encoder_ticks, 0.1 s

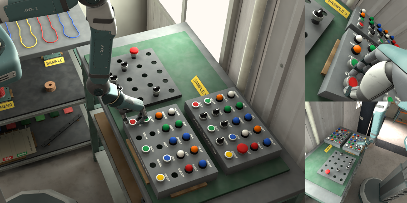R joints 28 71 116 -44 0, 455 -191 82, 0 0 -100, 88 -47 0, 22, tips 15 27 124, 21 64 125, 4 64 126. Torso joints 939. Camera -113 -1072 1276, 41 56 -72, 82 -58 2
2364,2856,3370,1546,2049,22,15,27,124,21,64,125,4,64,126,939

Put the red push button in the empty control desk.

2364,2866,3363,1542,2048,7,15,34,122,21,59,124,4,61,124,939
